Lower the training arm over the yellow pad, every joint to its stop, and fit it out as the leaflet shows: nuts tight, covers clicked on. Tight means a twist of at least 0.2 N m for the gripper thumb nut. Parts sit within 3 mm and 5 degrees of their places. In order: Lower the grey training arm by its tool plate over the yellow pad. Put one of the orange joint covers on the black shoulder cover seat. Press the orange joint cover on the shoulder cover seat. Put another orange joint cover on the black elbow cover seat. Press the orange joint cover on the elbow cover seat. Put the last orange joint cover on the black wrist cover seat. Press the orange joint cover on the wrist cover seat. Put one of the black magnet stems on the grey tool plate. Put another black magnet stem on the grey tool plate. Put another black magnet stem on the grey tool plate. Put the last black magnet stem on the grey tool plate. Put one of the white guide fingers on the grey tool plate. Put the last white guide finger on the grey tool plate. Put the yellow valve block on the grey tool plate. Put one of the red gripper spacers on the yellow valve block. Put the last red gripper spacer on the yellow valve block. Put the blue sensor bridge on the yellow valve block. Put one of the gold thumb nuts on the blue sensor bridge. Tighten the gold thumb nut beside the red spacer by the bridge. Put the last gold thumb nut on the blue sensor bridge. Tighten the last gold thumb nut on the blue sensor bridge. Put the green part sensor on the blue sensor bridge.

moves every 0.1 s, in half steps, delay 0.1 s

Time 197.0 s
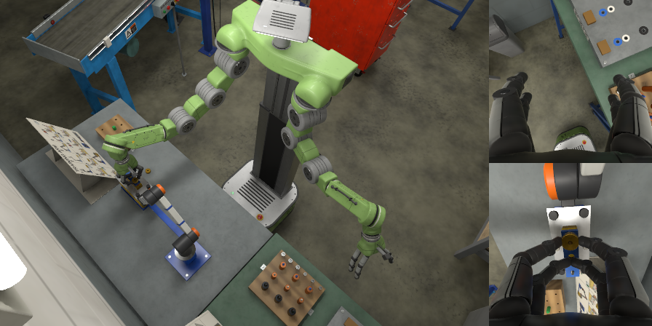C560 R390823422501600497421499439020t518482646i518518646m482506642r482494642e446782470 L633806322523587455407505463126t518574647i518426647m482426647r482574647e588784412

R517502506500606498500i499480492
R511502505500566500500i499480492
Ri499480492
R500500502i499480492
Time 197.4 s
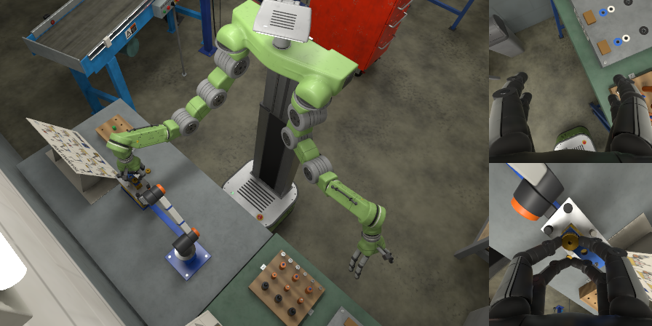C560 R393823423500600497400500495020t518482646i518518646m482506642r482494642e448786472 L633806322523587455407505463126t518574647i518426647m482426647r482574647e588784412

R500500502500500500500i499480492
Ri499480492
Ri498480492
Rt500510496i499485494m500495497r500505497
Rt500504499i500495498m500498499r500502499
R498500502502494500500t500499500i500501500m500501500r500499500
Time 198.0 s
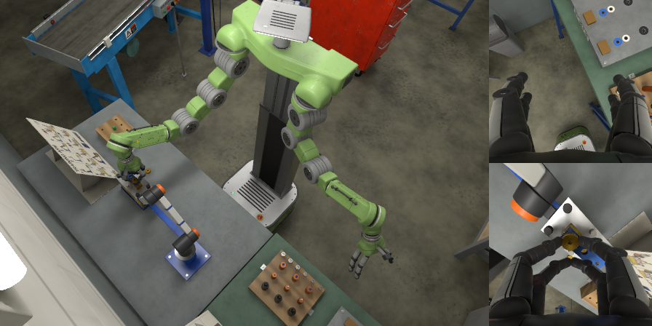C560 R393823423500600497400500496020t518482646i518518646m482506642r482494642e449786472 L633806322523587455407505463126t518574647i518426647m482426647r482574647e588784412

R498500502502488500500t500499500i500501500m500501500r500499500
R496500502500476500500t500498500i500501500m500502500r500498500
R490500499500438500500t500498500i500502500m500502500r500498500
R486498497500402500500t500495500i500505500m500508501r500492501
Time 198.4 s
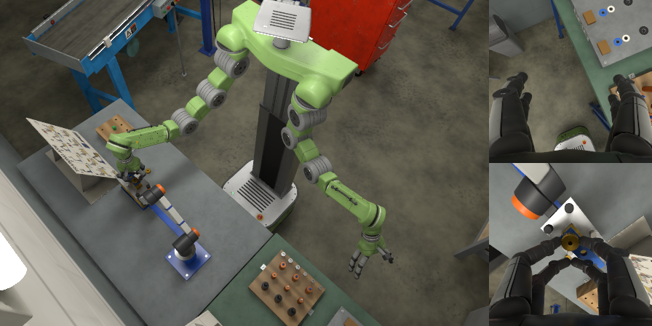C560 R392824423500600497401500487025t518480647i518520647m482508642r482492643e448786472 L633806322523587456407505463126t518574647i518426647m482426647r482574647e588784412

R485498495500386500500t500494500m500512503r500488503
R487496491500384502500t500497500i500503500m500512503r500488503
R491496489498382502500t501500500m500509503r500491503
R495498486498382500500r500494502
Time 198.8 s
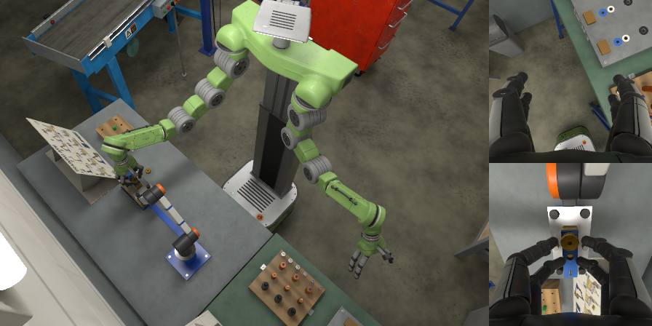C560 R389824421502600499440500420035t518474647i518525647m482518645r482482645e445780470 L633806322523587455407505463126t518574647i518426647m482426647r482574647e588784412

R499498486500382500500t500501500m500503501
R503498486500384502500r500498500
R507498485498384502500
R511500487498384500500m500501500
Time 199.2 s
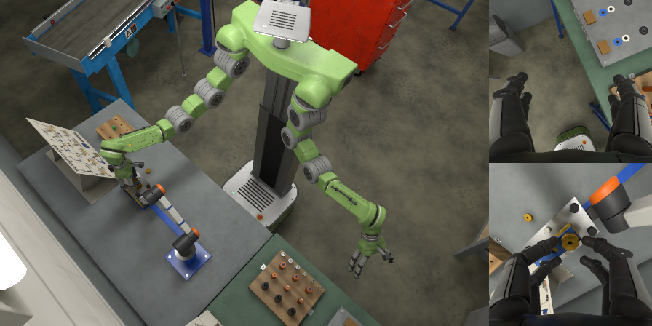C560 R388824417502600501524500403034t518475647i518525647m482523647r482476647e445776467 L633806322523587455407505463126t518574647i518426647m482426647r482574647e588784412

R513498491500382502500
R515498493500382502500
R516498496500384500500
R518498500498382500500
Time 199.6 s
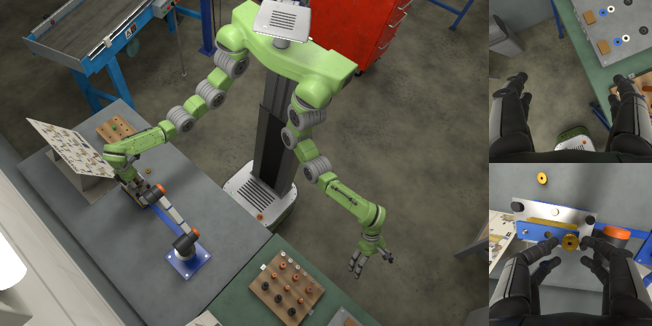C560 R391824415500600501590500456034t518475647i518525647m482524647r482476647e447774465 L633806322523587455407505463126t518574647i518426647m482426647r482574647e588784412

R518498504498382500500
R517498508500384500500
R515498513500384500500
R515500515500382500500
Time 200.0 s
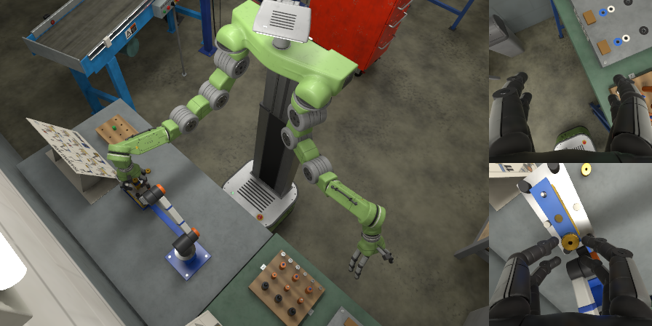C560 R394823414499600501591500542034t518475647i518525647m482524647r482476647e450775467 L633806322523587456407505463126t518574647i518426647m482426647r482574647e588784412

R512500517500382500500
R508500519500382498500
R502498522500384498500
R498498520500384500500
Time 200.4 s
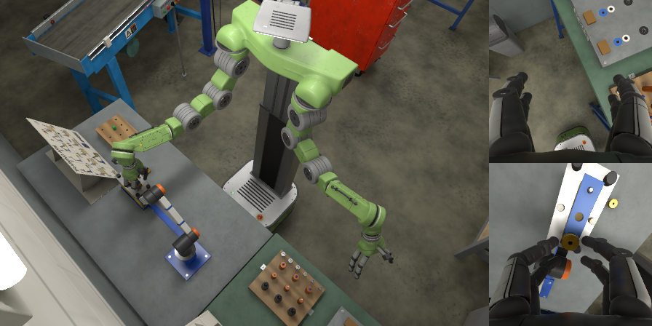C560 R397824417499600500526500597034t518475647i518525647m482524647r482476647e453774470 L633806322523587456407505463126t518574647i518426647m482426647r482574647e588784412

R496498520500382500500
R494500519500384500500
R491498515500396500500
R491500513500412500500
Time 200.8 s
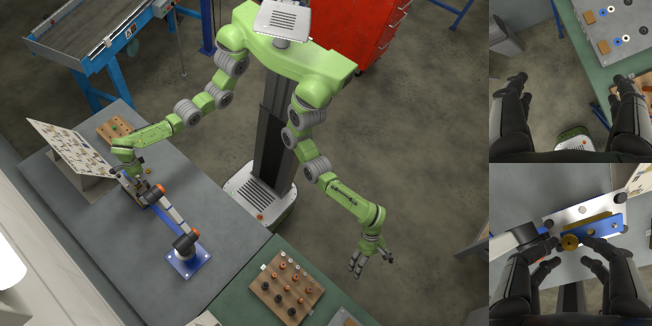C560 R396823421500600499442500582034t518475647i518525647m482524647r482476647e453771473 L633806322523587455407505463126t518574647i518426647m482426647r482574647e588784412

R495498509500448500500
R498498504500482500500
hold
hold
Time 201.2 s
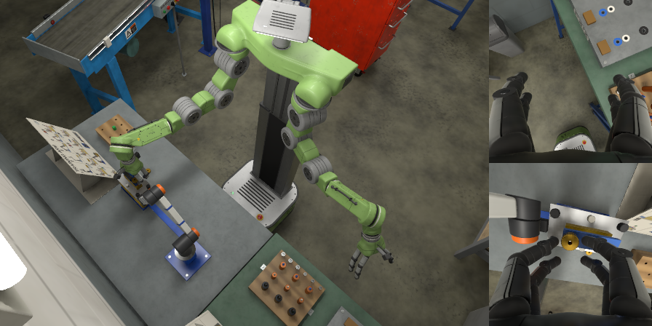C560 R395823422500600500414500551034t518475647i518525647m482524647r482476647e453769473 L633806322523587455407505463126t518574647i518426647m482426647r482574647e588784412

R498500504500488500500t500503500i500497500m500497500r500503500
R498500504500478500500t500509500i500492500m500492500r500508500
R498498504500484500500t500512500i500488500m500489500r500511500
Rt500504498i500494498m500494498r500506498
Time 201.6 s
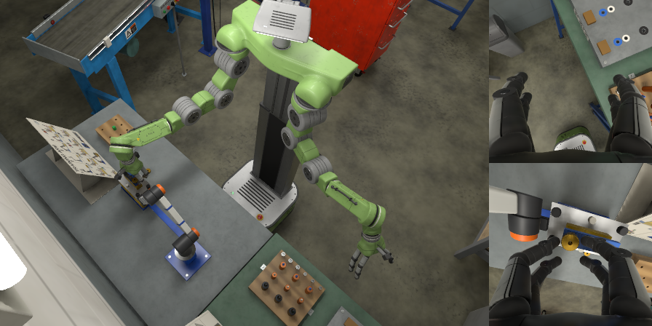C560 R395824422500600500410500543028t518479647i518522647m482522647r482479647e453769473 L633806322523587455407505463126t518574647i518426647m482426647r482574647e588784412

Rt500507496i500487495m500490496r500510496
R500500504500508500500t500513494i500480491m500485493r500515493
R506498499500546500500e502498498 Le500502498
R512498495500588500500t500515494i500480492m500490496r500510496
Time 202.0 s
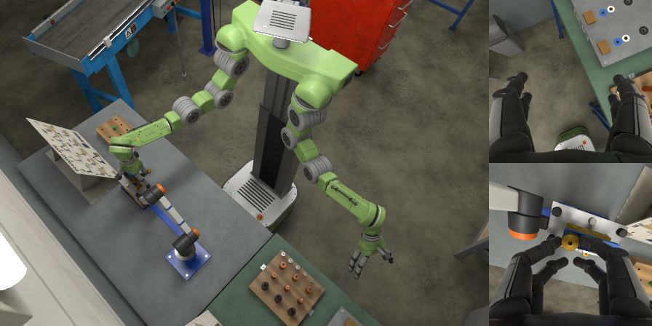C560 R395824423500600500409500542022t518481646i518519646m482512644r482489644e453768473 L633806322523587456407505463126t518574647i518426647m482426647r482574647e588784412

R513496491500606500500r500507497
R509496489500610500500
R505498487498610500500
R503498486498612502500
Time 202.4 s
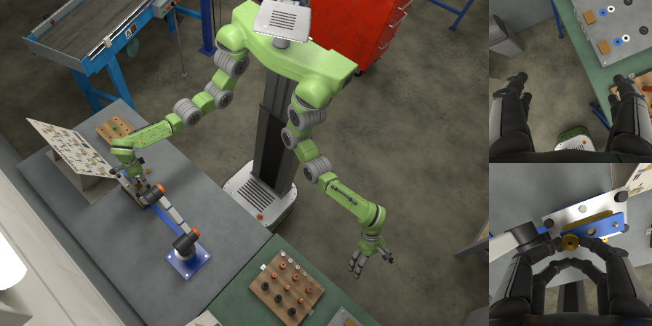C560 R397824420500600500461500592021t518482646i518518646m482506642r482494642e453771472 L633806322523587456407505463126t518574647i518426647m482426647r482574647e588784412

R501496486500612500500
R497496486500610500500
R493498489500610500500
R489496489500610500500
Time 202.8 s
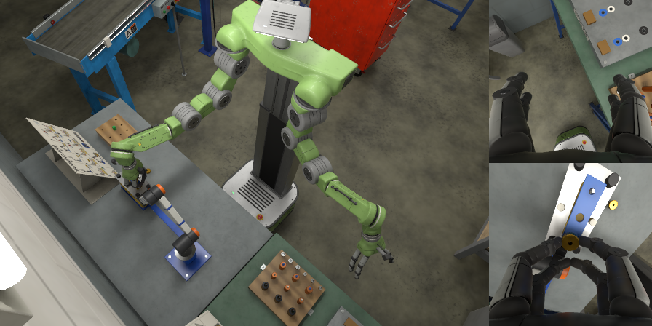C560 R397824417500600500542500591021t518482646i518519646m482506642r482494642e452774469 L633806322523587455407505463126t518574647i518426647m482426647r482574647e588784412

R487496493500612500500
R485496495498612502500
R484498500498610502500
R484496502500610500500
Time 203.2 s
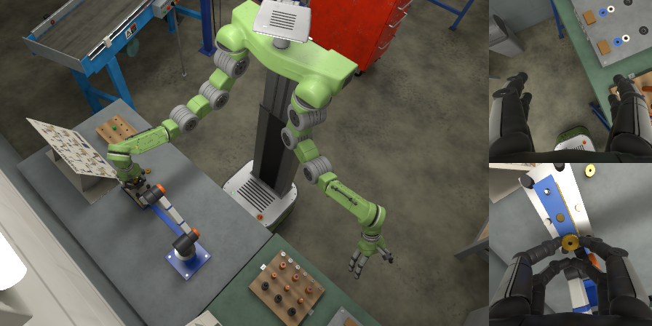C560 R394824414500600500595500530021t518482646i518519646m482506642r482494642e449775467 L633806322523587455407505463126t518574647i518426647m482426647r482574647e588784412

R484496505500610500500
R485498509500612500500
R487496511500610500500
R489496515500610500500
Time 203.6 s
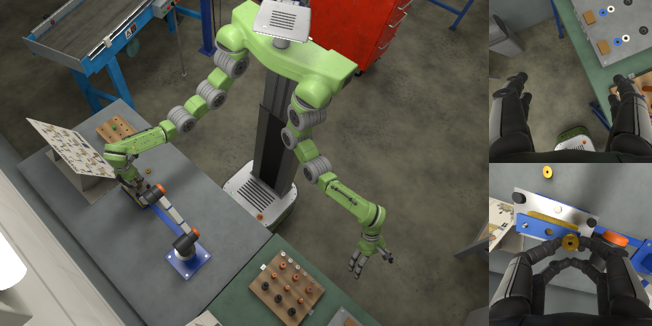C560 R391824415500600500591500459021t518482646i518519646m482506642r482494642e447775466 L633806322523587455407505463126t518574647i518426647m482426647r482574647e588784412

R492498517500612500500
R494498519500610500500
R498496518500610500500
R502498520500610500500
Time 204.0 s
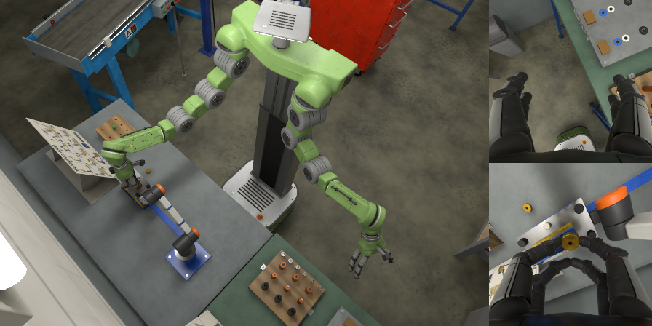C560 R388824418500600500521500402021t518482646i518519646m482506642r482494642e446777467 L633806322523587455407505463126t518574647i518426647m482426647r482574647e588784412

R504498520500610500500
R508498517500610500500
R511496515500612500500
R513498515500612500500
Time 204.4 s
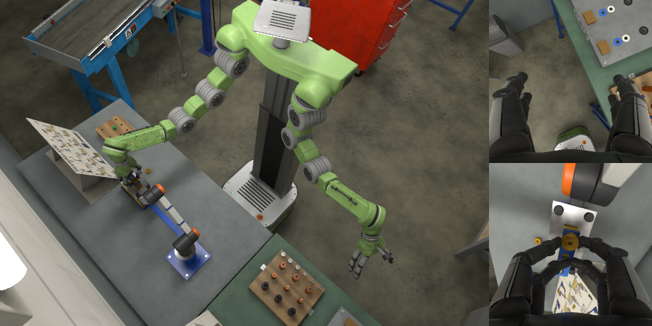C560 R389824421500600500443500418021t518482646i518518646m482506642r482494642e446781469 L633806322523587455407505463126t518574647i518426647m482426647r482574647e588784412

R515498511500610498500
R515496507500602498500
R511498505500564500500
hold
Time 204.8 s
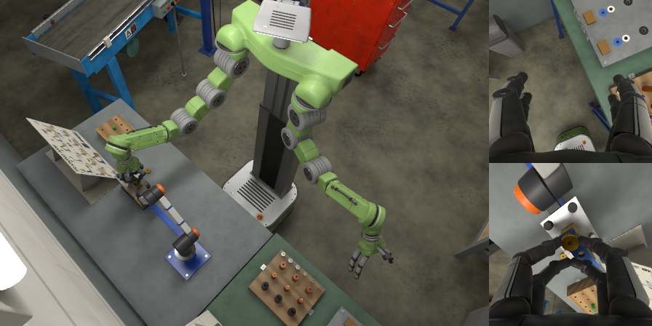C560 R392824423500600500401500485021t518482646i518518646m482506642r482494642e448785471 L633806322523587455407505463126t518574647i518426647m482426647r482574647e588784412

R500496504498504500500t501512496i499483494m500496499r500504499
Rt501508498i499489496m500502501r500498501
R500498504500500500500t500507498i499490497r500498501
Rt500506498i500492497m500501500r500499500
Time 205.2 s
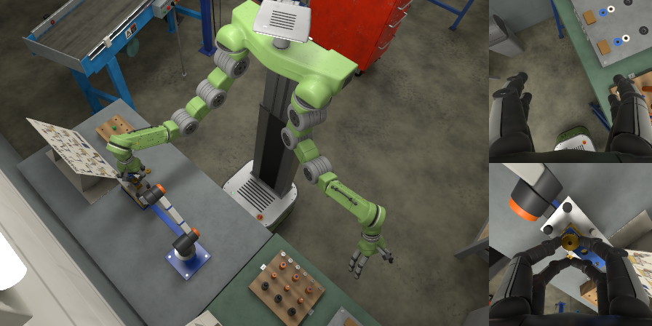C560 R392824423500600500400500496021t519481647i518519646m482507643r482493643e449785471 L633806322523587456407505463126t518574647i518426647m482426647r482574647e588784412

R500498502500498500500t500503499i500497499m500499500r500501500
R500498502500496500500t500500499i500501500
R498498504500490500500t500499500m500501500r500499500
R496498502500476500500t500498500i500501500
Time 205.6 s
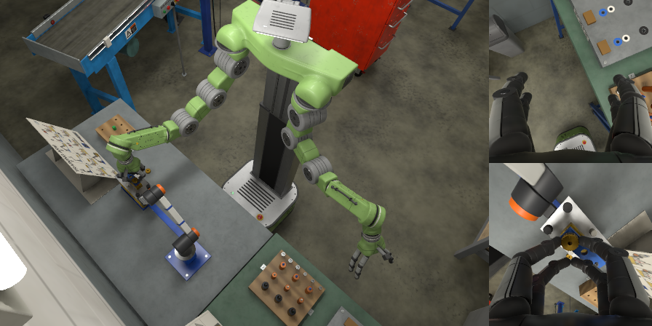C560 R392824423500600500400500494024t518480647i518520647m482507643r482492643e448785471 L633806322523587455407505463126t518574647i518426647m482426647r482574647e588784412

R492498501500440500500t500498500i500502500m500503500r500497500
R488498499498404500500t500495500i500505500m500508501r500492501
R485498495500388500500i500504500m500512502r500488502
R487498491500384500500t500499500i500502500m500512503r500488503
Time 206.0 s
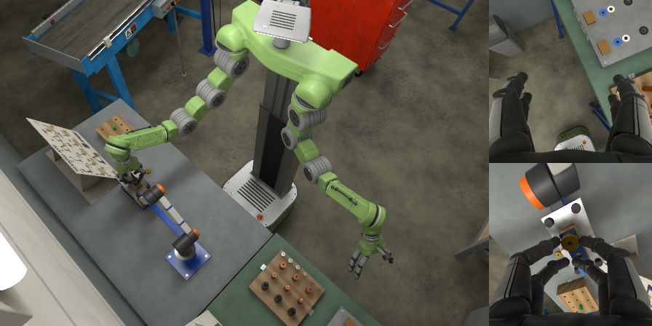C560 R391824422500600500407500463028t518478647i518521647m482509643r482490643e447783470 L633806322523587456407505463126t518574647i518426647m482426647r482574647e588784412

R491498487500382500500m500509502
R495500486500382500500t500501500r500495502
R499498486498382500500m500503501
R503498486498384500500
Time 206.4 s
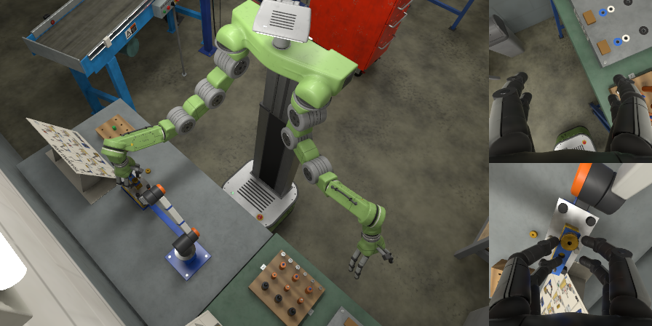C560 R388824419500600500480500402033t518476647i518524647m482523646r482478646e446778468 L633806322523587455407505463126t518574647i518426647m482426647r482574647e588784412

R507498487500384500500r500499500
R509498487500382500500
R511500491500382500500
R515498493498384500500
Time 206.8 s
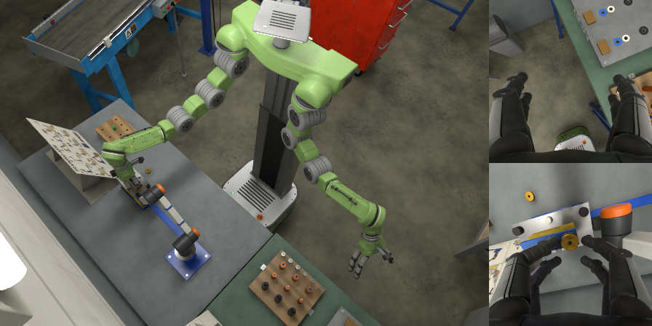C560 R389824416500600500563500422033t518475647i518524647m482524647r482476647e446775466 L633806322523587455407505463126t518574647i518426647m482426647r482574647e588784412

R518498496498384500500
R518498500500384502500
R518498504500382502500
R517498508500382500500
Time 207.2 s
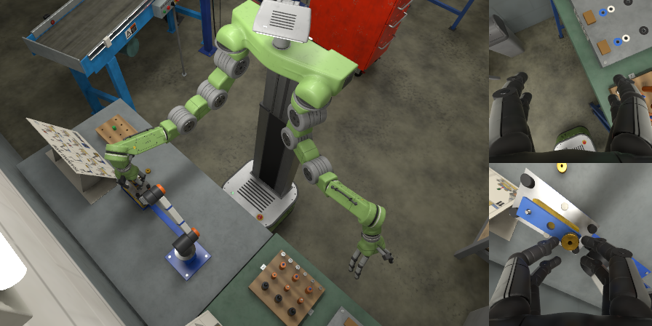C560 R393824414500600500600500498033t518475647i518524647m482524647r482476647e448775466 L633806322523587456407505463126t518574647i518426647m482426647r482574647e588784412

R515500513500382498500
R513500515500384500500
R512500517500384500500
R510498519500382500500
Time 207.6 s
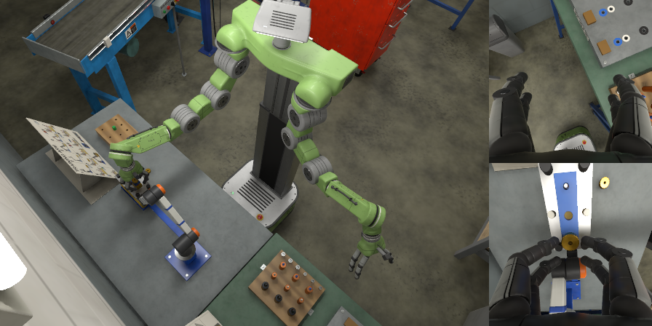C560 R396824416500600500565500576033t518475647i518524647m482524647r482476647e451775468 L633806322523587456407505463126t518574647i518426647m482426647r482574647e588784412

R504498520500382500500
R500500520500382500500
R496498520500384500500
R492498519500386500500
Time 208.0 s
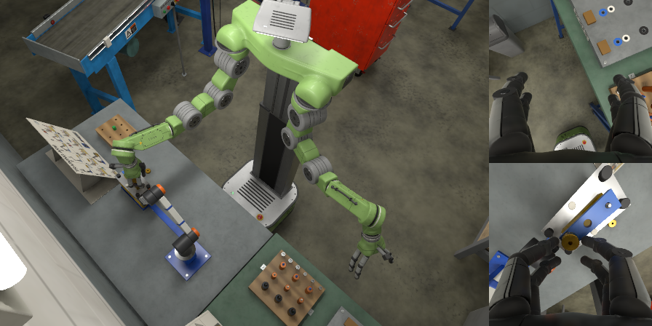C560 R397824419500600500482500598033t518475647i518524647m482524647r482476647e453773471 L633806322523587456407505463126t518574647i518426647m482426647r482574647e588784412

R489498515500394500500
R491500513500410500500
R495498509500448500500
hold
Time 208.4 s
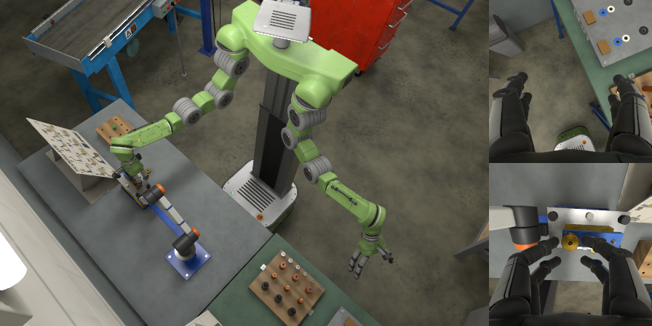C560 R395824422500600500418500557033t518475647i518524647m482524647r482476647e453769473 L633806322523587455407505463126t518574647i518426647m482426647r482574647e588784412

hold
hold
R498500504500488500500t500506500i500494500m500494500r500506500
R496500504500478500500t500512500i500489500m500488500r500511500
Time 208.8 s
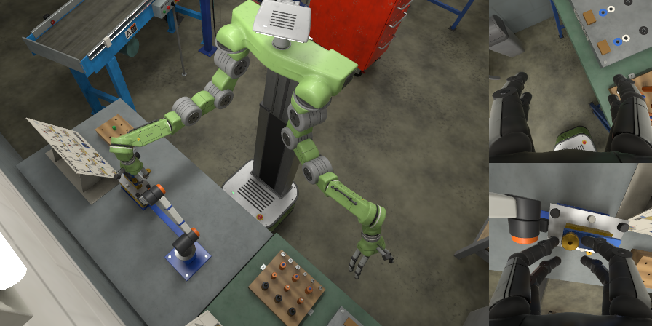C560 R395824422500600500414500551033t518475647i518524647m482524647r482476647e453769473 L633806322523587455407505463126t518574647i518426647m482426647r482574647e588784412

R498498504500484500500t500503499i500495499m500495499r500505499
Rt500506497i500490496m500490496r500510496
R500500504t500512494i500482492m500486493r500514493
R500498502498508500500t500514495i500480492m500485494r500515494
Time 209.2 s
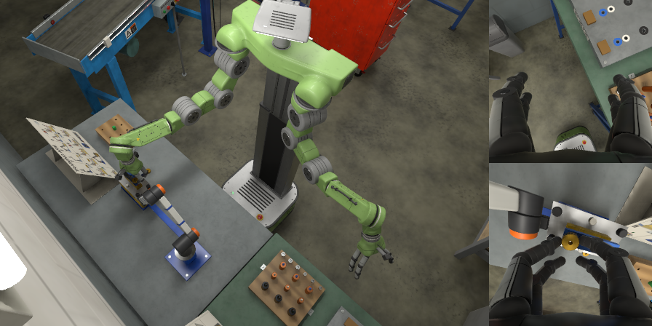C560 R395824423500600500409500541024t518480647i518520647m482515645r482485645e453768473 L633806322523587455407505463126t518574647i518426647m482426647r482574647e588784412

R506498499498546500500t500514495i500480492m500489496r500511496
R512498495500586500500t500514495e504506496 Le500502498
R513498491500606500500
R511498489500610500500
